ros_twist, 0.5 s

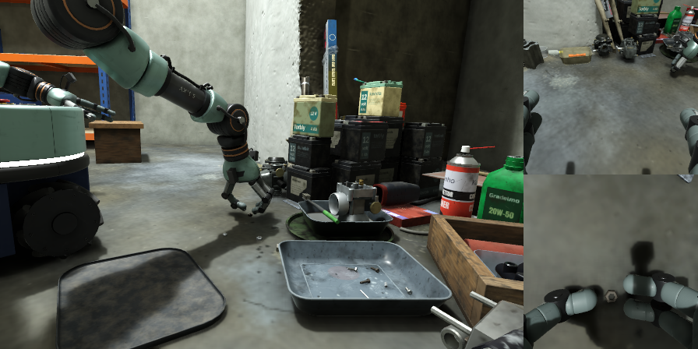R 550 -249 13, 34 0 -94, 29 -95 11, 21, tips 0 -20 130, 12 18 131, -12 18 131. L 405 261 223, 69 -61 -39, -66 -75 0, 126, tips 0 75 145, 12 -74 147, -12 -74 147. Camera 16 -761 251, 73 66 -20, 67 -74 3

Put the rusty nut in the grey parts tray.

right_twist: {linear: {x: 0.001, y: 0.000, z: -0.018}, angular: {x: 0.00, y: 0.00, z: 0.00}}
right_gripper: {position: 0.015}
right_thumb: {thumb_x: 0.000, thumb_y: 0.012, thumb_z: 0.000}
right_index: {index_x: 0.000, index_y: -0.010, index_z: 0.000}
right_middle: {middle_x: 0.000, middle_y: -0.011, middle_z: -0.001}
left_twist: {linear: {x: 0.000, y: 0.000, z: 0.000}, angular: {x: 0.00, y: 0.00, z: 0.00}}
left_gripper: {position: 0.126}
left_thumb: {thumb_x: 0.000, thumb_y: 0.000, thumb_z: 0.000}
left_index: {index_x: 0.000, index_y: 0.000, index_z: 0.000}
left_middle: {middle_x: 0.000, middle_y: 0.000, middle_z: 0.000}
